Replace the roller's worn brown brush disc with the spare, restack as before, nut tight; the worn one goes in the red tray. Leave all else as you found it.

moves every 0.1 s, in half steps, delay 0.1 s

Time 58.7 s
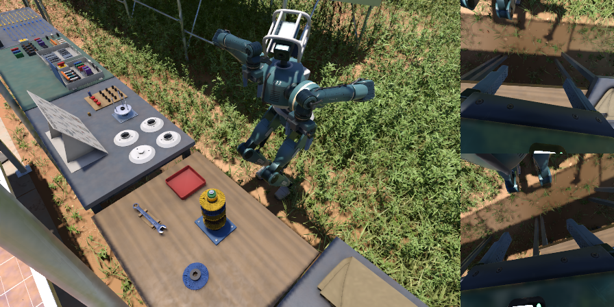C546 R525689546501600500555500417110e485647610 L569700461500600500555500417110e637656492

hold
R500494500 L500494500
R500482500e500482500 L500482500e500482500
R500464500e500464500 L500464500e500464500
R500452500e500454500 L500452500e500454500
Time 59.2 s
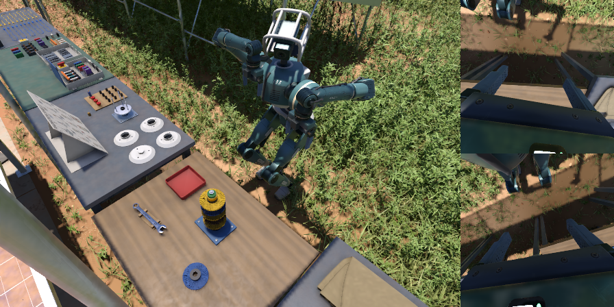C546 R525686546501600500555500417110e486646610 L569697461500600500555500417110e637655492

R500448500e503454499 L500448500e499454502
R500452500e502456501 L500452500e499454502
R500460500e500460500 L500460500e500458500
R500470500e497462501 L500470500e501462498
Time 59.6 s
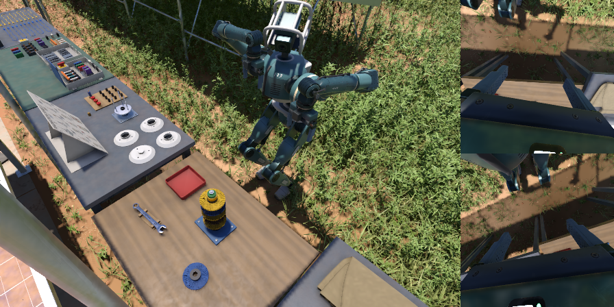C546 R525674546501600500555500417110e486634610 L569686461500600500555500417110e637642492

R500484500e496474500 L500484500e502476497
L500496500
hold
hold
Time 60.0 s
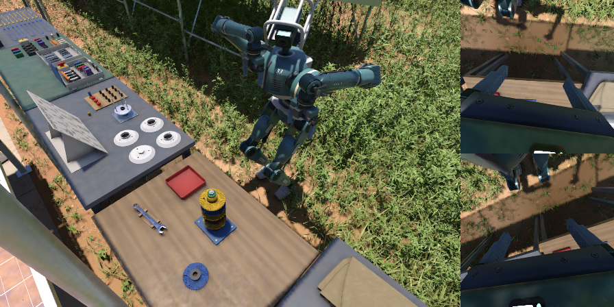C546 R525672546501600500555500417110e485630610 L569684461500600500555500417110e637639492

hold
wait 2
L498500499499500502500
L495500497499500506500
L493500496499502511500
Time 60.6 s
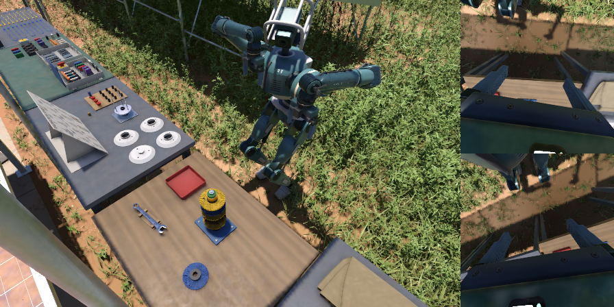C546 R525672546501600500555500417110e485630610 L568684461498600499555500417110e637640492

L490500494497502514500
L486500492496502516500
L482498492494504519500
L478496490494504524500
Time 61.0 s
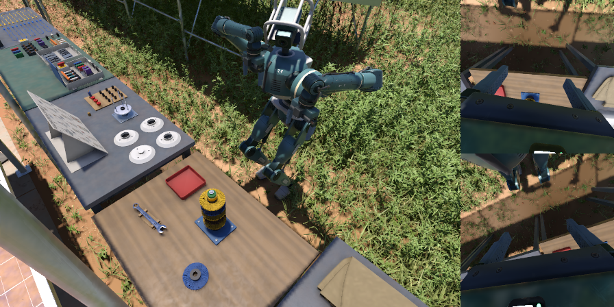C546 R525672546501600500555500417110e485630610 L566684460488599497554504416110e640643491

L474492490493504528500
L468490491492506530500e519550483
L460486494490508534500e515554481
L453480494490510538500e511554481
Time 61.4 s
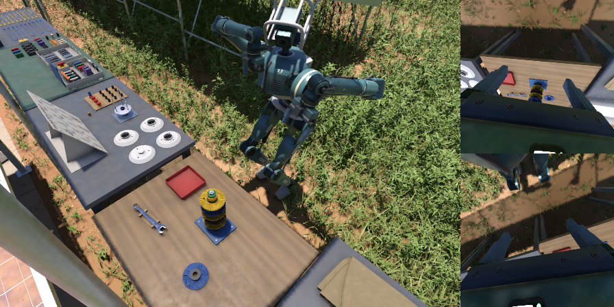C546 R525672546501600500555500417110e485630610 L559682458467594492549509413110e644652489

L447470496487512541500e507560479
L440462496483514543500e500564475
L432452499478518547500
L423440498469524551500
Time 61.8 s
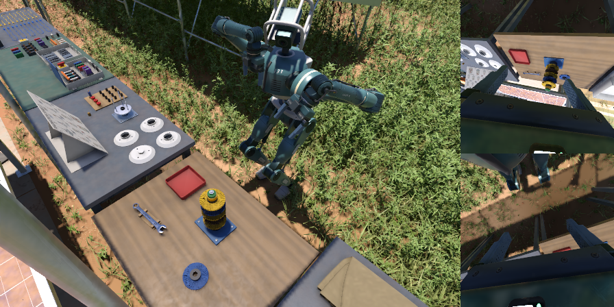C546 R525672546501600500555500417110e485630610 L548675457439578487536513408110e645664484

L418426495454528554500e477556471
L419418494439530553500e476550473
L424416492426528550500e478536478
L434416495416526545500e481526485
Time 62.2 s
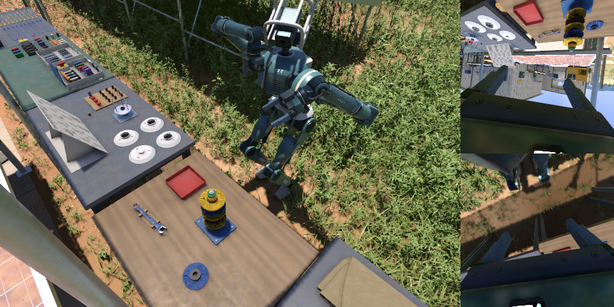C546 R525672546501600500555500417110e485630610 L529657456410538479514479403110e640678477

L444418498407522540500
L453422506401516538500
L463426516395510536500
L473428528391506535500e488508493
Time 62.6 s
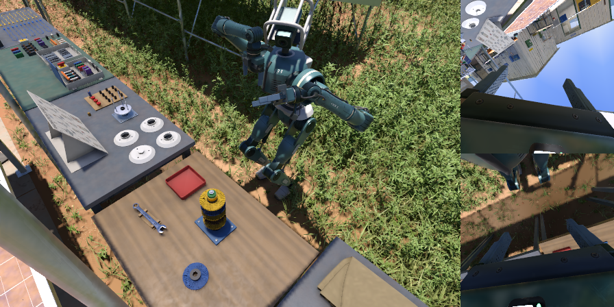C546 R525672546501600500555500417110e485630610 L519642457402500479515428433110e637681475

Re500496500 L482428540387502538500e488502493
L490430554385498541500e483504490
Re502498501 L499432571383494545500e476506489
Re503498502 L505440585382490551500e473504487
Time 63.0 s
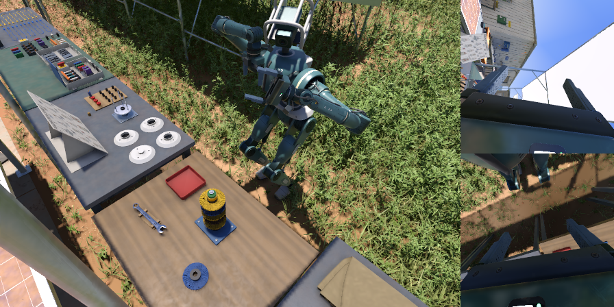C546 R525672546501600500555500417110e485630610 L515625469410457500542411518110e632683472

L514446597382490556500e465504485
Re502498501 L518464611380490559500e461500483
Re499506497 L519486618383492558500e459494484
L519508618386496560500e455490486
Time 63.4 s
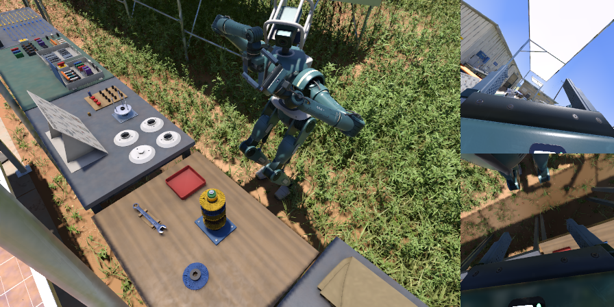C546 R525672546501600500555500417110e486629610 L518618489428441536562468572110e626684470

L513532612390500558500e454482488
L508552601395502553500e456476489
R500500500 L505570590398506551500e455476491
L502588574401510546500e460472494
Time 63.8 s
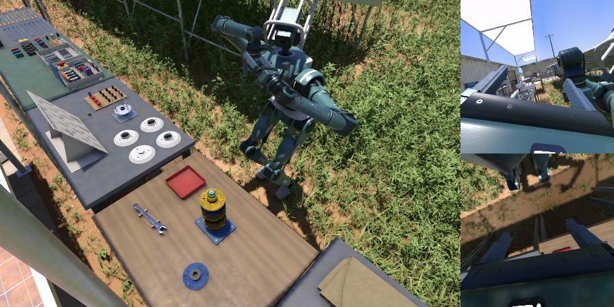C546 R525672546501600500555500417110e485630610 L520626512449464578557554562110e617680467

L498600554402514539500e461464496
L498606533403518535500e466460499
L497606510406520530500e467460502
L497602489411522524500e470460504
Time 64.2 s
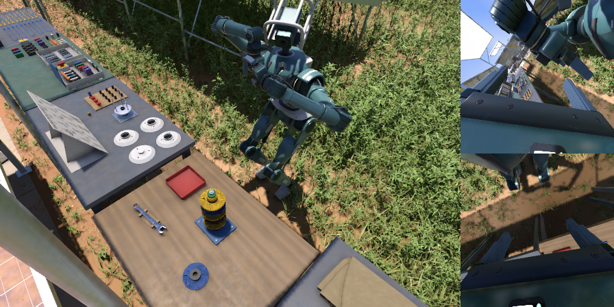C546 R525672546501600500555500417110e486630610 L520650522465523591537593491110e607671466

L498596471415522517500e474458506
L502584455421522511500e477458508
L504570443426522505500e481460510
L507556433431520500500e484458512
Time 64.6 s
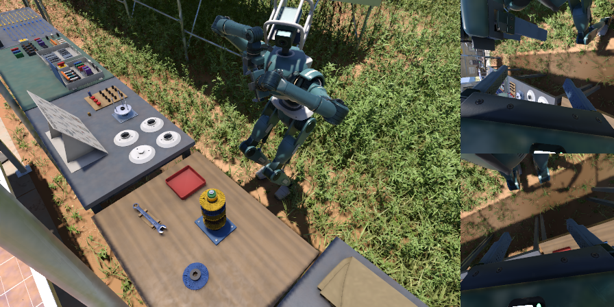C546 R525672546501600500555500417110e486630610 L520667515474564572524577440110e603664467

L510544428435518498500e487462511
L513530427441516495500e489464512
L516518431448514491500e489468512
L518508435453512490500e490470513
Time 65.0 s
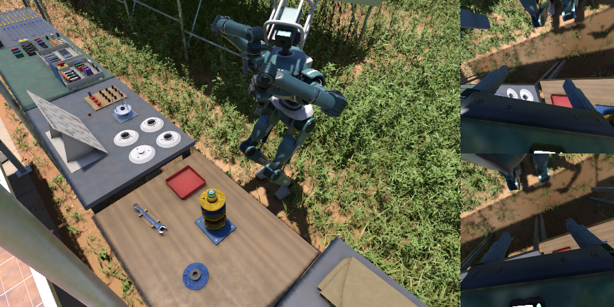C546 R525672546501600500555500417110e485630610 L523675499484591539515541410110e600656469

L517500441458508488500e493472512
L518496448466506488500e494476510
L515492456472506489500e495480509
L515492465477504492500e498484508
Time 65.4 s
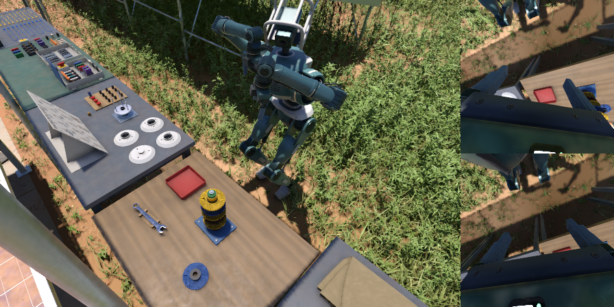C546 R525672546501600500555500417110e485630610 L527675487495599512512513402110e599651472

L511492472481502494500e499486506
L508494482487502495500
L505496491
L502500497498500499500
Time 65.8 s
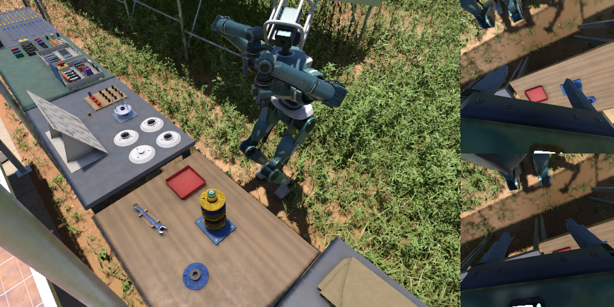C546 R525672546501600500555500417110e485630610 L529673482500600500510500400110e598648473

hold
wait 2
B501501500
B504503501
B508507502
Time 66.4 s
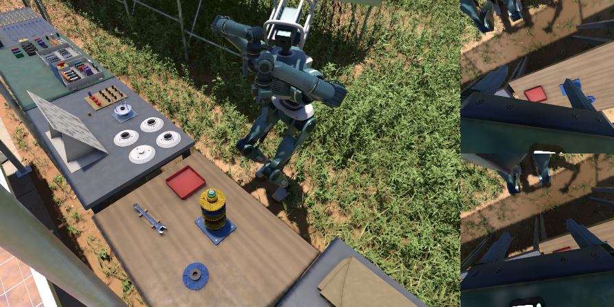C546 R525672546501600500555500417110e485630610 L529673481500600500510500400110e598648473

B512511503
B516515504
B520518505
B524521506
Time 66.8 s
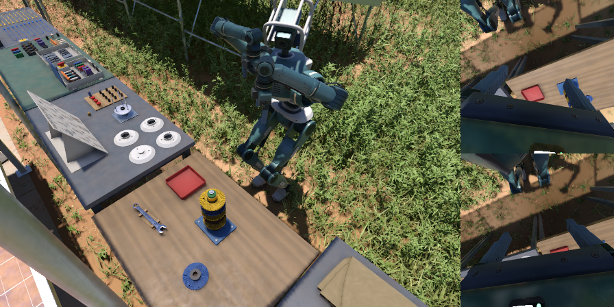C546 R524672538501600500556499417110e483630599 L529673473500600500511500401110e597648464

B527524507
B530528507
B533530508
B536532509
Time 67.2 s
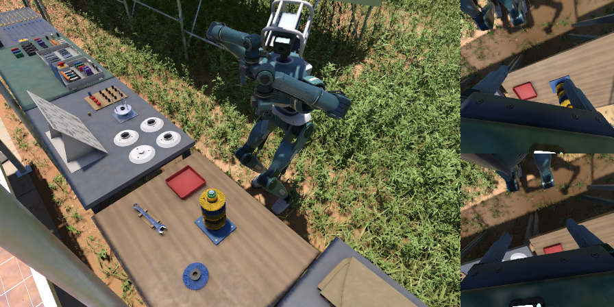C546 R521672524501600500558499418110e480630586 L527673459500600500513500401110e597648452

B538534509
B540536510
B541537510
B542538511
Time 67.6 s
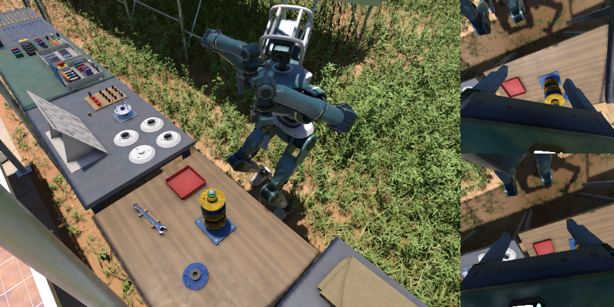C546 R518672501501600500560499420110e475630562 L526673437500600500515500401110e595648432

B543540511
B544540511
B544540510
B544539510
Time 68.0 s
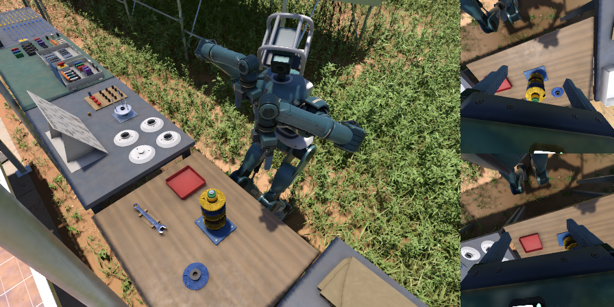C546 R515672471501600500563500422110e469630528 L525673407500600500519500402110e594648402

B543539511
B541537511
B539536510
B537533509
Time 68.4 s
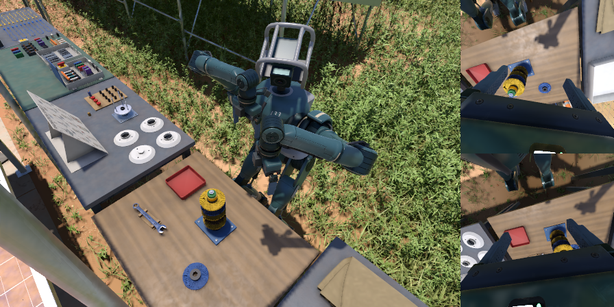C546 R513672449501600500565500424110e466630507 L525673385500600500522500402110e594648385

B536532508
B533529508
B529527507
B526524507
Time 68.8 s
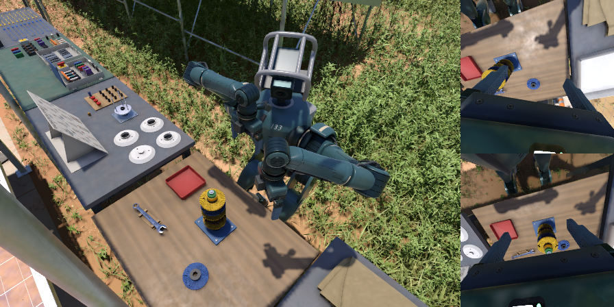C546 R511672427501600500567500426110e463630484 L525673363500600500524500403110e595648365

B523521506
B519517505
B515513503
B512510503
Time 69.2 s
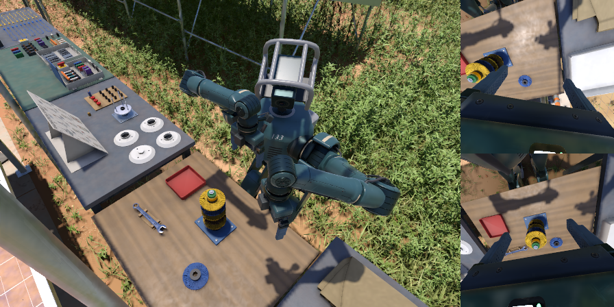C546 R511672413501600500568500427110e462630469 L526673349500600500526500403110e596648352

B508506502
B503503501
hold
hold
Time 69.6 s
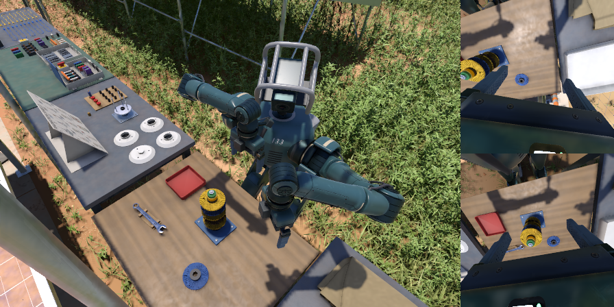C546 R511672408501600500569500427110e461630464 L526673345500600500527500404110e596648348

hold
hold
R494504503499506497460
R486508508499512493460
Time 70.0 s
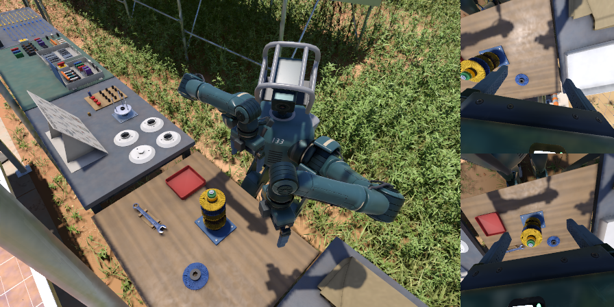C546 R511672408501600500569500427110e461630464 L526673345500600500526500404110e596648348

R476516514498520487460
R470520517498528483460
R466522520499530481500
R463524521499532481500
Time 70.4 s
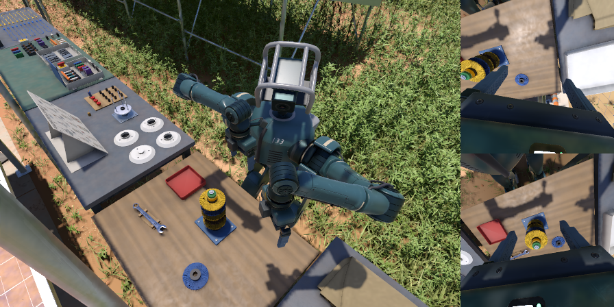C546 R507675411509600498557493418081e454633469 L526673345500600500526500404110e596648348

R464522519497532480500
R464522519497532480500
R464522519496530482500e465524558
R464522519498530483500
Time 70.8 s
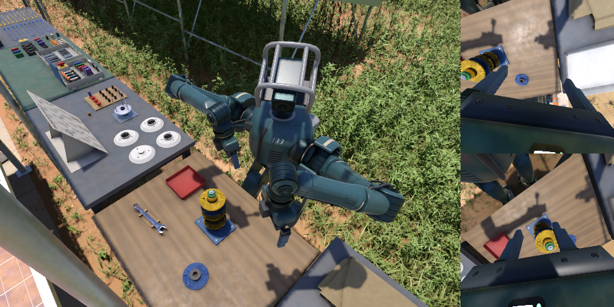C546 R499680415523597493535485407059e444639480 L526673345500600500526500404110e596648348

R464520519498530483500
R464522519497532480500 L499500502500500500460
R462522518497532480500 L493502508500500500460
R462522518499532481500 L483506518500500500460
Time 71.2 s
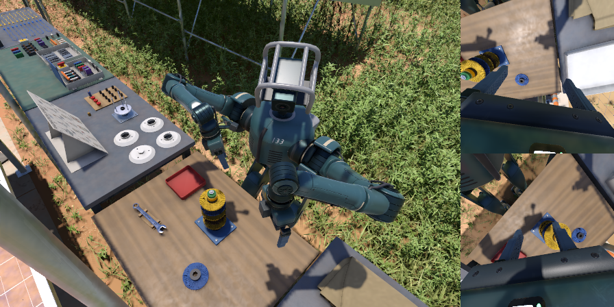C546 R490685419535592484507480402059e436648496 L526673345500600500527500404102e596648348

R463522516498530483500 L469512535500500500460
R462522518496530482500 L456516551500500500460
R462520518497532480500 L442520564500500500460e452480508
R462520518499532481500 L435522571501500498460e441476511
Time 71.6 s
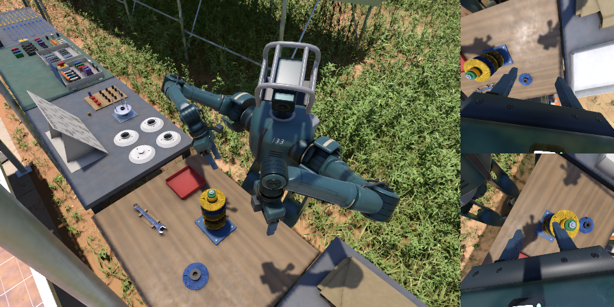C546 R483689422541588475485479403059e433654506 L520675352500600500527500404071e591646348

R461520517498530483500 L434524573e436478512
R461520517496530482500 L434524573e435482514
R461522517497532480500 L434524573e431486517
R461522517499532481500 L434522573e428486522
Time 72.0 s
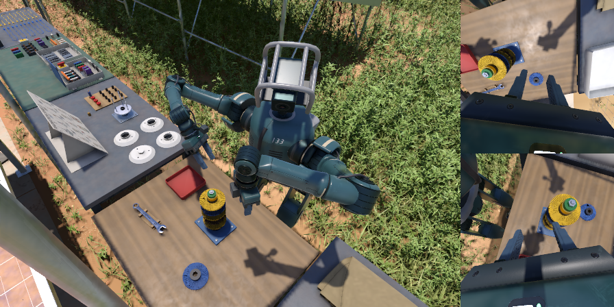C546 R473694426546580461457482412059e433664522 L504681369500600500526500404031e573641352

R461520517498530483500 L434522573e428488526
R461520517496530482500 L433524575e425490532
R461520517496532482500 L434524573e426494534
R461522517499532481500 L437522568500502500500e429496536
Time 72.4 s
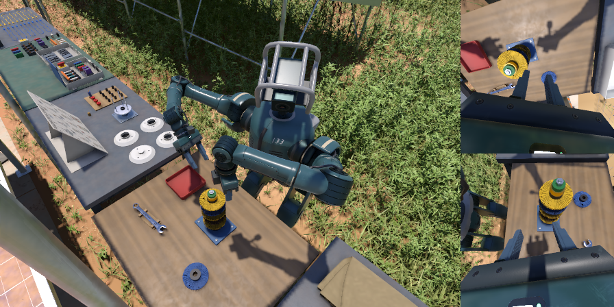C546 R466698429547573451438487423059e435670531 L491686383500600500526500404031e561639356

R459520516499530481500 L448526556
R461518517498530483500 L463530541
R470516513498524487500 L480530523
R479510509499516490500 L492526510
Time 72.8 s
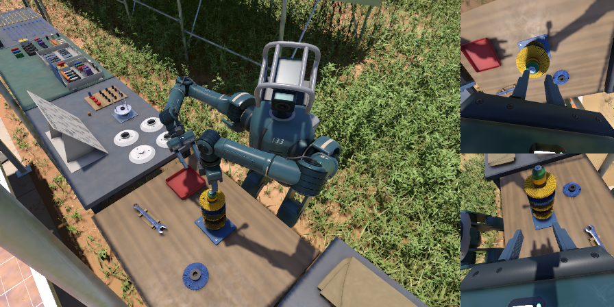C546 R456703434543566438419498441059e441677543 L479692396501600500525500403031e547640363

R489506503 L498516499
hold
L500500500
hold
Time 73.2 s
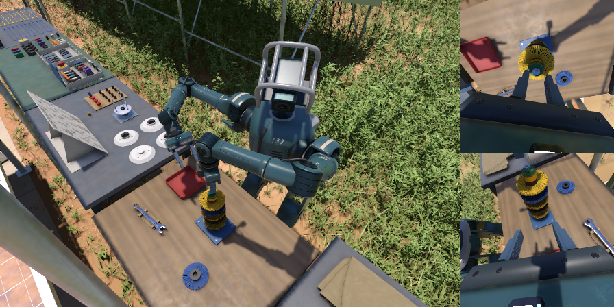C546 R454704434542564436416500445059e441678544 L479695396500600500525500403031e546641363

L500500500500498500500
L500502500500492500500
L500506500502482501500
L498512499502472501500
L498516499500466500500
